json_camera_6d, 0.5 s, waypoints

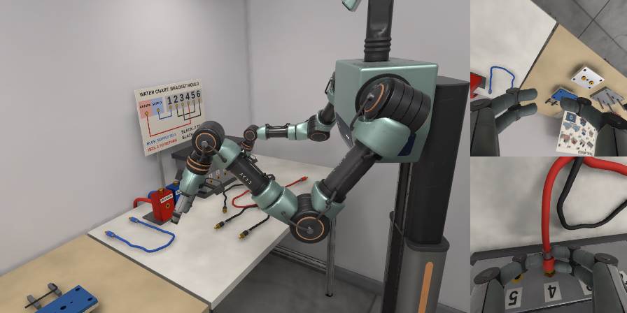R 10 83 1625, -31 84 46, -60 20 -77, 11, tips 0 -16 130, 12 10 130, -12 14 131. L -148 155 830, -37 85 38, -13 36 -92, 30, tips 0 24 130, 12 -23 130, -12 -23 130. Base. Camera 689, -6 -94 -34
{"right": {"position": [0.010, 0.083, 1.625], "rotation": [0.737, 0.511, -0.442, -0.602, 0.200, -0.773], "gripper": 0.011, "thumb": [0.000, -0.016, 0.130], "index": [0.012, 0.010, 0.130], "middle": [-0.012, 0.014, 0.131]}, "left": {"position": [-0.148, 0.155, 0.830], "rotation": [0.920, 0.390, 0.023, -0.129, 0.358, -0.925], "gripper": 0.030, "thumb": [0.000, 0.024, 0.130], "index": [0.012, -0.023, 0.130], "middle": [-0.012, -0.023, 0.130]}, "base": [0.000, 0.000, 0.000]}

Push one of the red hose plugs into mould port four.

{"right": {"position": [-0.008, 0.080, 1.637], "rotation": [0.737, 0.513, -0.440, -0.602, 0.201, -0.773], "gripper": 0.000, "thumb": [0.000, -0.001, 0.120], "index": [0.012, 0.001, 0.124], "middle": [-0.012, 0.000, 0.124]}, "left": {"position": [-0.149, 0.155, 0.830], "rotation": [0.921, 0.390, 0.023, -0.129, 0.358, -0.925], "gripper": 0.030, "thumb": [0.000, 0.025, 0.129], "index": [0.012, -0.023, 0.131], "middle": [-0.012, -0.023, 0.131]}, "base": [0.000, 0.000, 0.000]}
